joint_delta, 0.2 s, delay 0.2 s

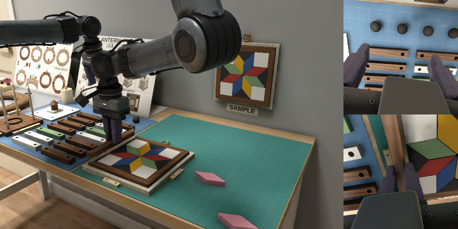R joints -5 28 -65 108 -37 -79 105, 120 -53 859, 0 0 -100, -2 -100 0, 16. L joints -22 7 -12 118 -4 -86 11, 326 186 940, 16 -2 -99, -11 -99 0, 94. Torso joints 789. Base. Camera -453 -603 1219, 80 49 -35, 52 -85 -1

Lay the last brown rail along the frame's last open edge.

R526505464475527525502492
